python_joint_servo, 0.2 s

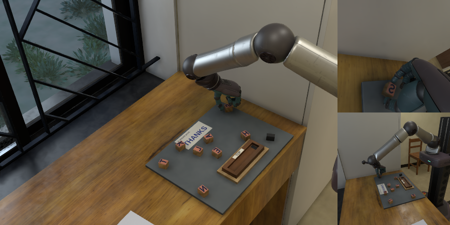R joints -16 66 -23 64 -9 79 134, 584 -61 34, -3 -4 -100, -63 -78 5, 21, tips 15 22 124, 15 72 125, 6 44 74, -10 40 66, -21 39 60. Torso joints 645. Camera -25 982 1040, 49 -58 -65, -79 -61 -6
arm.servo_j([-0.285, 1.157, -0.402, 1.122, -0.148, 1.377, 2.339])
arm.gripper.move(0.021)
arm.move_thumb(0.015, 0.022, 0.124)
arm.move_index(0.015, 0.072, 0.125)
arm.move_middle(0.006, 0.044, 0.074)
arm.move_ring(-0.010, 0.040, 0.066)
arm.move_little(-0.021, 0.039, 0.060)
torso.move(0.645)

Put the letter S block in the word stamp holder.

arm.servo_j([-0.285, 1.155, -0.402, 1.123, -0.149, 1.377, 2.338])
arm.gripper.move(0.014)
arm.move_thumb(0.016, 0.027, 0.124)
arm.move_index(0.015, 0.068, 0.125)
